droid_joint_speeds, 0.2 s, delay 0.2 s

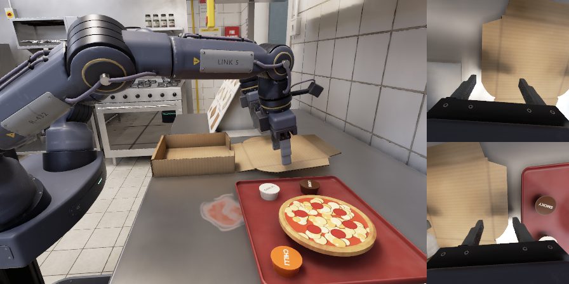R joints -5 63 20 40 -31 72 18, 699 -83 940, 20 17 -96, 4 -99 -17, 60. L joints -11 59 -9 43 -7 69 7, 698 138 941, 21 -12 -97, -2 -99 12, 88. Torso joints 470. Base. Camera 511 -633 1170, 4 94 -33, 100 -5 -4

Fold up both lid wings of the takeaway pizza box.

[0.04, 0.05, -0.06, 0.23, -0.01, -0.27, 0.11, 0.45, 0.04, 0.06, 0.01, 0.19, 0.00, -0.25, -0.02, 0.20, 0.000, 0.000, 0.000, 0.00]
